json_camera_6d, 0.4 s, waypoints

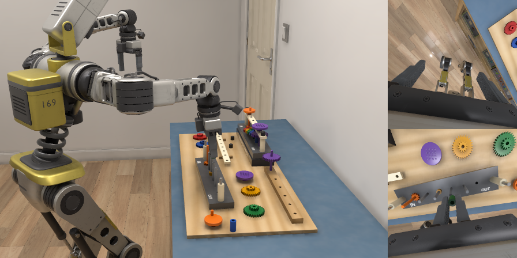R 59 71 1248, 10 94 33, 12 32 -94, 15. L -262 -244 1684, 1 94 33, 70 22 -67, 110. Base. Camera 610, -1 -94 -33
{"right": {"position": [0.059, 0.071, 1.248], "rotation": [0.988, -0.134, 0.076, 0.116, 0.322, -0.940], "gripper": 0.015}, "left": {"position": [-0.262, -0.244, 1.684], "rotation": [0.710, -0.241, 0.662, 0.704, 0.224, -0.673], "gripper": 0.110}, "base": [0.000, 0.000, 0.000]}

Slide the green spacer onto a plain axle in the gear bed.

{"right": {"position": [0.061, 0.077, 1.255], "rotation": [0.988, -0.137, 0.075, 0.116, 0.325, -0.938], "gripper": 0.000}, "left": {"position": [-0.262, -0.245, 1.684], "rotation": [0.710, -0.242, 0.662, 0.704, 0.224, -0.673], "gripper": 0.110}, "base": [0.000, 0.000, 0.000]}
